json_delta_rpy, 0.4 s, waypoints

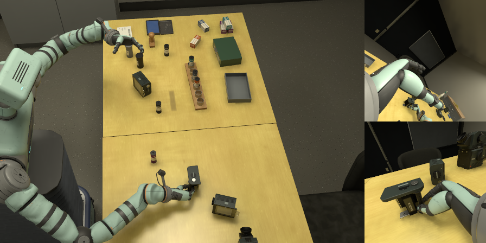R 713 -161 767, 48 65 -59, 79 -62 -3, 1, tips 13 30 104, 13 49 106, 5 38 53. L 512 232 1161, 4 -99 16, -100 -3 3, 81, tips 13 10 103, 18 -89 104, 3 -89 105. Camera 565 -933 2258, 8 59 -80, 99 -11 2

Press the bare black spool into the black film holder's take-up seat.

{"right": {"position": {"x": 9.0, "y": 2.5, "z": -0.9}, "rotation": {"roll": 0.2, "pitch": -2.6, "yaw": 0.0}, "grip": 0.00, "thumb": {"thumb_x": 3.0, "thumb_y": 10.0, "thumb_z": -3.0}, "index": {"index_x": 2.1, "index_y": -10.8, "index_z": -3.9}, "middle": {"middle_x": 0.0, "middle_y": 0.0, "middle_z": -0.1}}, "left": {"position": {"x": 0.4, "y": -0.1, "z": -0.5}, "rotation": {"roll": 0.2, "pitch": 0.2, "yaw": 0.1}}}
